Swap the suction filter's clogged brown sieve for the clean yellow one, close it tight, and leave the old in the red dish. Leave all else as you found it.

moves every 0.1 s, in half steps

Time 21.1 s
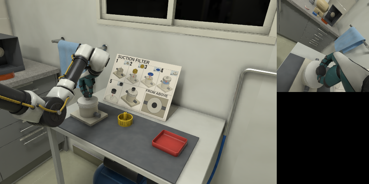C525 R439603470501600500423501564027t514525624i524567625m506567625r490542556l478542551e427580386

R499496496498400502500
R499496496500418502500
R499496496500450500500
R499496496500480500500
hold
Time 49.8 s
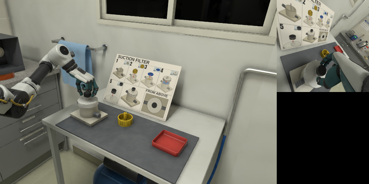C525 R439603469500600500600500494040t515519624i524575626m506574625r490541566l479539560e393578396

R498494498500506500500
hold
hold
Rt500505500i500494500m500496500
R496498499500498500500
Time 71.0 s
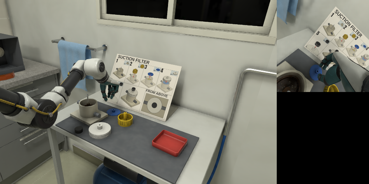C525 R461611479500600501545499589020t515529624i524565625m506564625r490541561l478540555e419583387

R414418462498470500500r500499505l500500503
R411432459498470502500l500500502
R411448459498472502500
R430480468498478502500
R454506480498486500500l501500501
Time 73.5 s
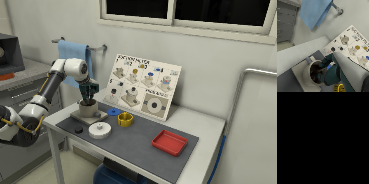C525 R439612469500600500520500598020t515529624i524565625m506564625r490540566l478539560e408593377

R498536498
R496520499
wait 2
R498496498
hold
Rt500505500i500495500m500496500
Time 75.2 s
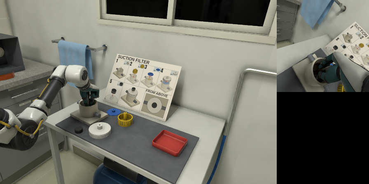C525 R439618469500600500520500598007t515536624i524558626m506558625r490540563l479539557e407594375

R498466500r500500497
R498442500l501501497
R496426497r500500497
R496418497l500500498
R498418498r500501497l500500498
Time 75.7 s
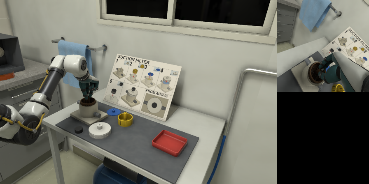C525 R439605469500600500520500598007t515536624i524558625m506558625r491540559l479540554e408591379

R498416500
R498416500
R501412496500502500500r499501499l500501499
R507404493500508500500
R525402483498514500500
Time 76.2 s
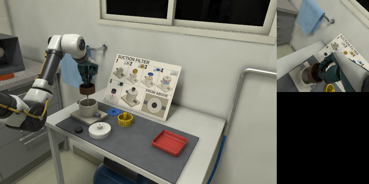C525 R440584469500600500522500598007t515536624i524558625m506558625r490541557l479540552e411584388

R549406470498518500500r500501499l500501499
R575426458500520500500
R592450448500520500500
R601476443500520500500
R605494442500520500500
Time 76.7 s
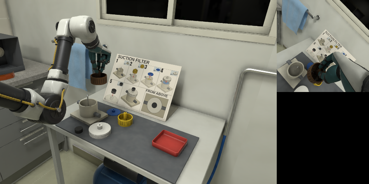C525 R459569459500600500538500593007t515536624i524558625m506558625r490542556l478541551e429578387

R603508442500520500500
R601516443500520500500
R599522443500518500500
R599528443500518500500
R599534443500520500500
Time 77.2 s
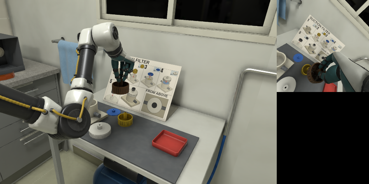C525 R485574445500600500552501585007t515536624i524558625m506558625r490542556l478541551e454575364

R599540445500520498500
R596542447500520498500
R594546446500520500500
R594550448502520500500
R592554448502520498500
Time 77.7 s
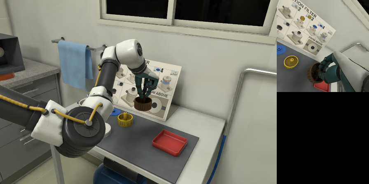C525 R507585433499600499565501576007t515536624i524558625m506558625r490542556l478541551e467566342

R590558450500520498500t500510497r500501500
R587560452500520498500t500511496i499493498m500495498
R583566455500520500500t501513496
R575572458500518498500
R555568467500516498500
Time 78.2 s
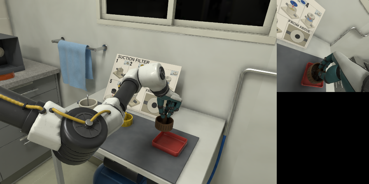C525 R531602420499600500578500563006t514537624i524558626m506558625r490543556l478541551e469564336

R533558478500512498500t502512496m500494497
R513536492500508500500
R502516498
Rt501508497i498495498m499496498
hold
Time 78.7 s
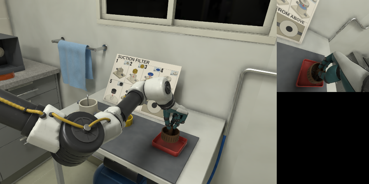C525 R536612418499600500581500558006t515536624i524558626m507558625r490543556l478541551e466567339

hold
R498512498
R498528498
R496538499
R496538499
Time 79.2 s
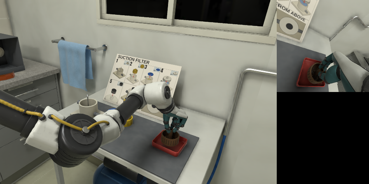C525 R536616417499600500581501558007t515536624i524558625m506558625r490543556l478541551e465570340

R496530499500500498500
R496520499
R498508500
hold
hold
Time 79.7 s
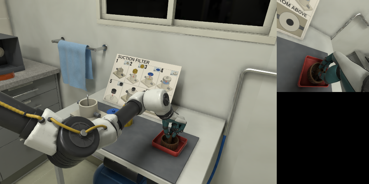C525 R536622418500600500581500558007t514536624i524558625m506558624r490543556l478541551e463572342

hold
Rt501505499i500497499m500498499
R496496499500498500500t500501500i500499500m500499500
Rt500498500i500502500m500502500
R498492500500498500500t500496500i500505500m500505500
R498476500500498500500t500492500i500509500m500509500r500499502l500499501
R494454501500496500500i500508500m500509500r500498504l500498505
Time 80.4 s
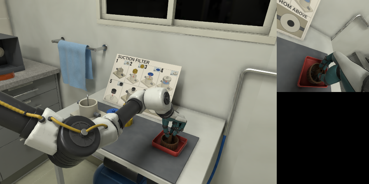C525 R536619418500600500580500560019t514530624i524564625m506564625r490542557l478541551e463571341

R476434515500494500500i500505500m500504501r500499503
R455424532500492500500t501498500i500501500r500499506
R432432551500488500500r500499505
R417446563500486500500l501500502
R407466572500486500500
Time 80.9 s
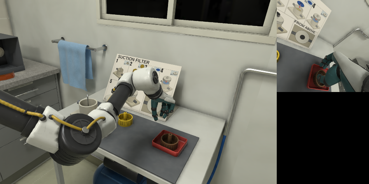C525 R522605428500600500575500567025t515527624i524567625m506567626r490540564l479539557e464570342

R405476576500488500500r500500502
R405486576500488500500l500500502
R407494574500486500500
R405506574500486502500l500500502
R407514572500488500500
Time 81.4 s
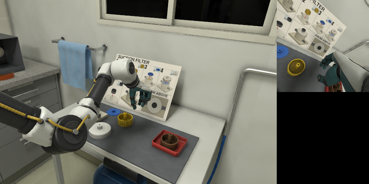C525 R500604447500600500567500574025t515527624i524567625m506567626r490540566l479539559e451581359

R414530567500488500500
R425542558500488500500
R448546539500490500500
R471540518500494500500
R489524505500496500500
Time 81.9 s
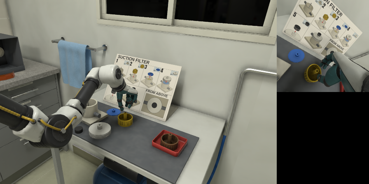C525 R486614458500600500561500579025t515527624i524567625m506567626r490540566l479539560e437586369

hold
hold
R496496497
hold
R498504500
R499518504
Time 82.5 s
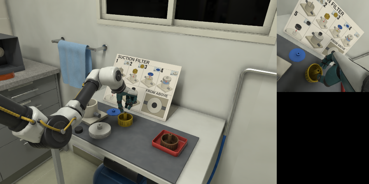C525 R486615458500600500560500580025t515527624i524567625m506567626r490540566l479539560e436587369

R499532504
R498536502
R498528498
hold
hold
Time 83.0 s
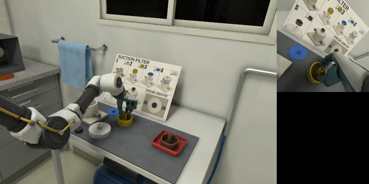C525 R487623458500600500560500580025t515527624i524567625m506567626r490540566l479539560e435588369

hold
hold
hold
R498496500
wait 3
Rt500505500i500495500m501495500
hold
Rt500505500i500494500m500494500
Rt500504500i500494500m500494500
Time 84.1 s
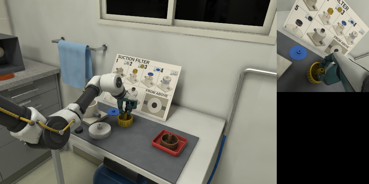C525 R487623458500600500560500580014t515532624i524561626m506561626r490540566l479539560e435588369

Rt500504500i500494500m500494500
Rt500504500i500494500m500494500
Rt500501499i499498499m500498499
Rt500506498i499497498m500497498r500500499l500500499
Rt501511496i499495498m499496497r500500497l500500497
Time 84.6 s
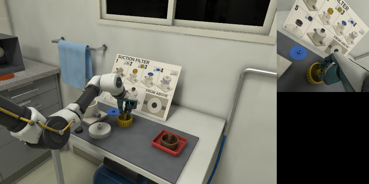C525 R487623458500600500560500580009t515533624i524558625m507557625r490540566l479539559e435588369

Rt501514495i499494498m499495497l501500497
R498484500t501513496r500500497
R496466499500496500500i498493498m500495498r500500497l501501498
R484440502500492500500t502511497l500500498
R463420505500484500500r500500497l500500498
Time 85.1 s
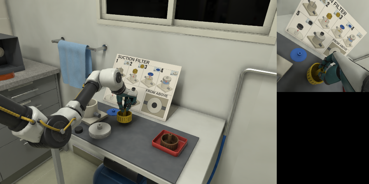C525 R485615459500600500558500582007t515535624i524558626m506556625r490540561l479540555e436587369

R442408512500480498500r500500497l500500498
R423408516500476500500
R411414518500476500500r500501497l500501498
R406422519500476500500
R400428520500476500500
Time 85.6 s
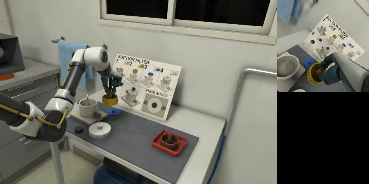C525 R465595463501600501540499592007t515535624i524558626m506556625r491541557l479540552e430586376

R398436522500476502500i498492497r499501499l500501499
R396446522498476502500
R396458522498478500500
R409478518500480500500i499493497r500501499l500501499
R436500511500486500500t502507498i499495498m500497499
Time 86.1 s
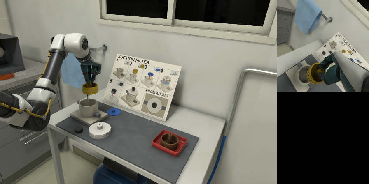C525 R442586469500600500523500597007t515535624i524557625m506556625r490542556l478542551e413585387

R467512504500492500500r500502499
R486510500500496502500
hold
hold
hold
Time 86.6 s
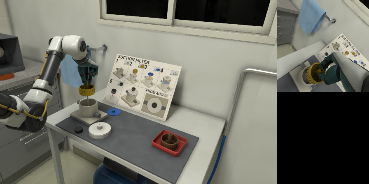C525 R439588469500600500520500598007t515535624i524558625m506556625r490543556l478542551e410586387

R496498499506500499500
R496502499508500497500
R496504497508500497500
R498506498
R498508498
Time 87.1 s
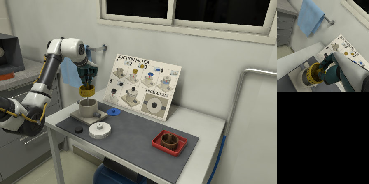C525 R439590469501600505520495598007t515535624i524558625m506556625r490543556l478542551e410588384

R498512500
R496512499
R496510497500498500500
R496508497500484500500
R498506498500468500500
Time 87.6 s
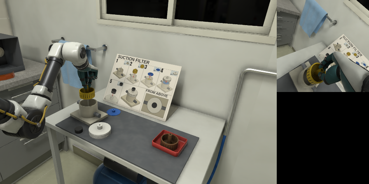C525 R439593469501600504513496599007t515535624i524558625m506556625r490543556l478542551e410589383

R500504498500460500500
R500502498500458500500
R498504500500458500500t501509498i499493498
R498500500500460500500t501508498i499494498
R496498497500474500500m500498499
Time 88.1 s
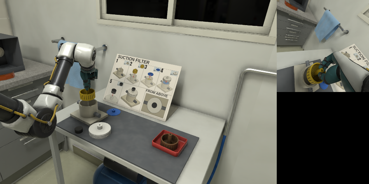C525 R439595470499600504479496598007t515534624i524557625m506556625r490543556l478542551e420587381

R496496497
hold
Rm500497499
hold
R498510498
R498530498
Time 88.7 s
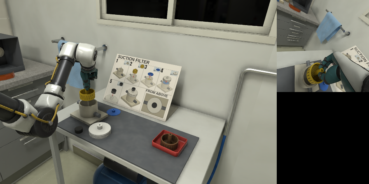C525 R439595469499600504477496597007t515534624i524557625m506557625r490543556l478542551e421587381

R498552498
R496564499
R496568499502500500500
R496570497
R498562498
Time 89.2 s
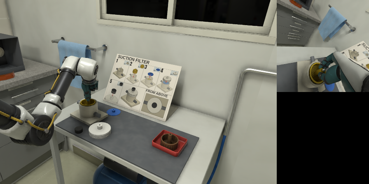C525 R439609470499600504477496597007t515534624i524557625m506557625r490543556l478542551e419591376

R498546498
R498526498
hold
hold
hold
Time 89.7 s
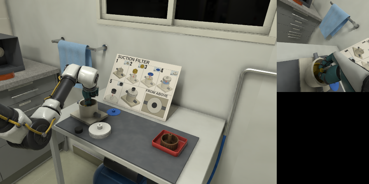C525 R439618469499600505477495597007t515534624i524557625m506557625r490543556l478542551e418592374

Rt501504499i499497499m500498499
R496498499500502500500t500499500i500499500m500499500
Rt500498500i500502500m500502500
R498494500500504500500t500496500i500504500m500505500
R498476498t500495500i500507500m500508500r500499502l500499501
R498456498t501495500i500506500m500508500r500496504l501497503
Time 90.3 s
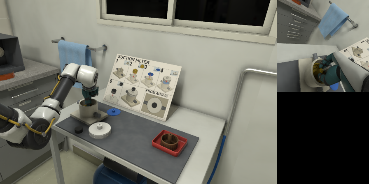C525 R439616469499600504479495598018t514529624i524562625m506563625r490543557l478542551e418592374

R498436498t501499500m500504500r500499505l501498506
R498426498i500501500m500501500r500499503l500499504
R498420500m500499500r500500506l500500502
R498416500498506500500l500500502
R504408503498518500500r500499505
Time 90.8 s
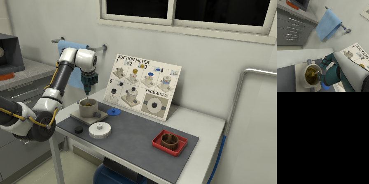C525 R440600469499600504480496598020t515529624i524565625m506565625r490540564l478540556e420589379

R515400508498530500500r500500502
R542416520498536500500l500500502
R567446529498538500500
R582498536498538500500
R582542536498540500500
